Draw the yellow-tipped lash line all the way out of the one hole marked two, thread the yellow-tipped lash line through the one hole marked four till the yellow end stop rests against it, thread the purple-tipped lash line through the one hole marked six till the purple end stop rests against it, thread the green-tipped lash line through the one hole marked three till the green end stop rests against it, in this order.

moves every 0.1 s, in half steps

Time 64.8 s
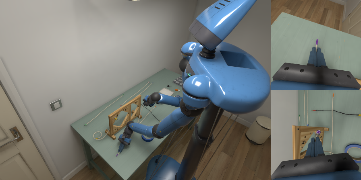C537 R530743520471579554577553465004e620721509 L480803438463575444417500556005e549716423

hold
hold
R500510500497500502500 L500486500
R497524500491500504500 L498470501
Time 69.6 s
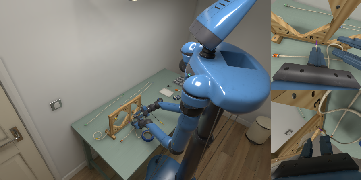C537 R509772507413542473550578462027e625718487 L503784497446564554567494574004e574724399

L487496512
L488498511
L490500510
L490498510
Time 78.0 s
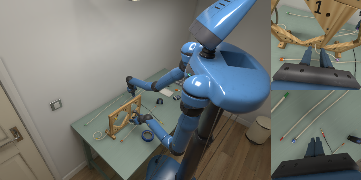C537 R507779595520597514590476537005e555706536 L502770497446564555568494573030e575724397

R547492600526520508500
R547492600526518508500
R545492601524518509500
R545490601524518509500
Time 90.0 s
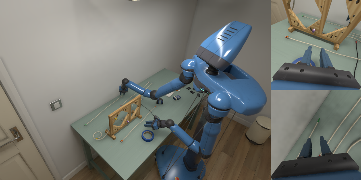C537 R474785604483593532598515509030e557747558 L533779493420547538544502590030e640770421

hold
R498506507506500498500
R495514516513502498500
R489524533525504497500
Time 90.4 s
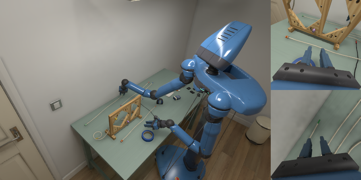C537 R473787606484592536599514509030e556746557 L533779493420547538544502590030e640770421

R485534546535506494500
R483538548538508491500
R485538544535506494500
R488532531526504495500
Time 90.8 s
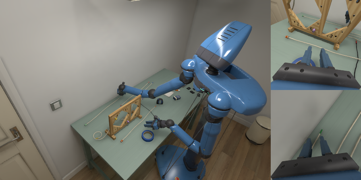C537 R470795616491580559600506507030e551742556 L533779493420547538544502590030e640770421

R494526519518502497500
R497524512510502500500
R499528506
R500526503503500500500
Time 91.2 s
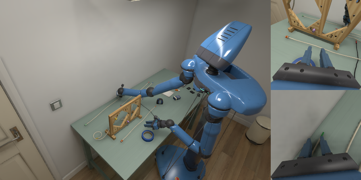C537 R469801619493575566600505506030e547737557 L533779493420547538544502590030e640770421

R500522500502500499470
R499512498500500500500
hold
R503502500
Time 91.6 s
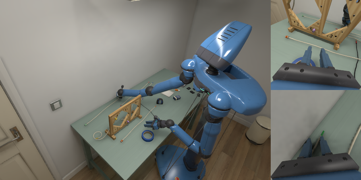C537 R468803619493574567600504506030e545735557 L533779493420547538544502590030e640770421

hold
hold
hold
hold
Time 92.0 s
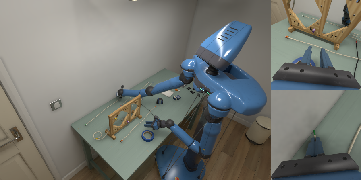C537 R469803619493574567600504506004e545735557 L533779492420547538544502590030e640770421

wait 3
L501498502
R500496500e503496500 L501492502
R500484500e503488500 L500484500e500484500
R500472500e503472500 L500472500e500470500
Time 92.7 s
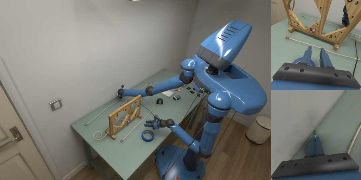C537 R469803619493574567600504506004e546734557 L533778493420547538544502590030e640768421

R502460499e503464500 L502462499e500462500
R500450500e504466499 L502452499e498460501
R500450500e506468498 L500452500e498462501
R500456500e504466499 L500456500e498462501
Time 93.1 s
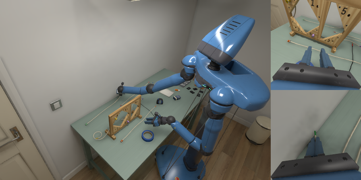C537 R469792619493574567600505506004e546727557 L534768493420547538544502590030e640760421

R500464500e500462500 L500462500e500460500
R500464500e500460500 L500464500e500460500
R500460500e503462500 L500462500e500460500
R500460500e500462500 L500462500e500460500
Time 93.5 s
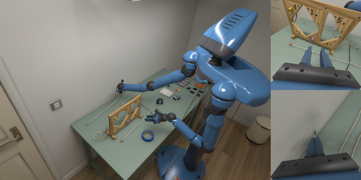C537 R469784619493574567600505506004e546718557 L533759493420547538544502590030e640752421

R502460499e503462500 L500460500e500460500
R500460500e500460500 L500460500e500460500
R500462500e500460500 L500460500e500460500
R500464500e500460500 L500462500e502460499
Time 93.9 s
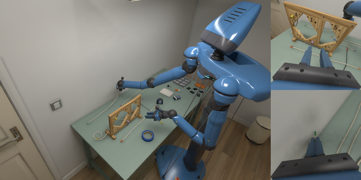C537 R469775619493574567600504506004e546709557 L533750493420547538544502590030e640743421

R500460500e503462500 L500460500e500460500
R500458500e503462500 L502460499e500460500
R500460500e500462500 L502462499e502460499
R501464502e500462500 L500464500e502460499
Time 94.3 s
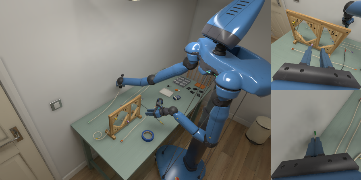C537 R469766619493574567600505506004e546701557 L533742493420547538544502590030e640734421

R500462500e500462500 L500464500e500460500
R500462500e500462500 L500462500e500460500
R500466500e500460500 L501466502e502460499
R500474500e496456501 L501474502e503462498
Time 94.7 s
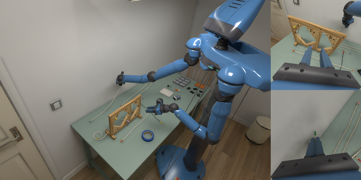C537 R469759619493574567600504506004e546692557 L533734493420547538544502590030e640726421

R500486500e497472502 L502486499e503476498
hold
hold
hold
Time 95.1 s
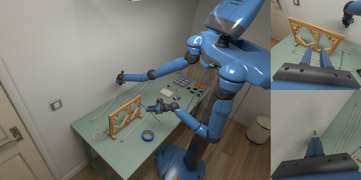C537 R469757619493574567600505506004e546689557 L534732492420547538544502590030e640723421

hold
hold
hold
R497488492
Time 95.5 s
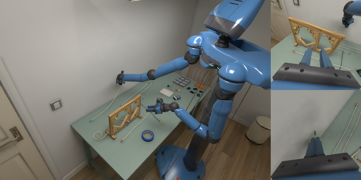C537 R469757619493574567600505506004e546689557 L533732493420547538544502590030e640723421

R491476482501498502500 L502500499
R481458467502496503500 L500500497502500499500
R473442453502496503500 L500500497
R467428442502496503500
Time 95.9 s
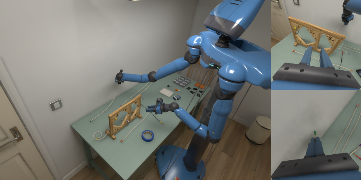C537 R465748613490573567599506508004e547692553 L533732492420547538544501590030e640723421

R464420435505496504500 L503500498500498500500
R462416431505494504500
R463416433504494505500 L502500499502500499500
R461416434504496505500 L502500499
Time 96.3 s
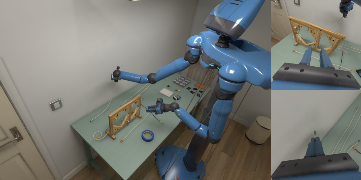C537 R457731598484571569599509513004e545691546 L534733492420547538543501590030e641723420

R461416434505496504500
R463416433505494504500 L500498497502498499500
R463416433504494505500 L500500497
R461416434504494505500 L502500499
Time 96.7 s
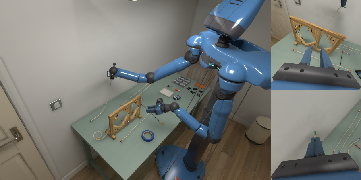C537 R449714585480568570598512517004e539685539 L534733492420547537542500591030e641723420

R463416433505496504500 L502500499
R463416433505496504500
R464414435505494504500 L502498499
R473410437506492505500 L503500498502500499500
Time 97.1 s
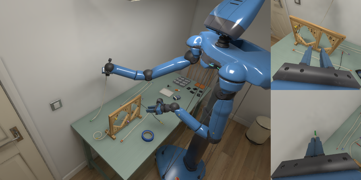C537 R440693568474564572597514521004e533673531 L534733491420547537542500591030e641723420

R485406444506492505500
R505404456506494505500 L502498499502498499500
R523404471508494507500 L502498499
R541414485509492506500
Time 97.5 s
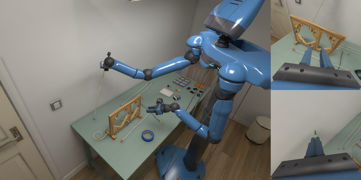C537 R440673558467559574594517528004e532670525 L534733491420548537541498591030e641723420

R554422499511492504500 L502500499
R564432512509494506500 L502500499
R572438519509496506500 L502500499
R574442522510496503500 L502500499500498497500
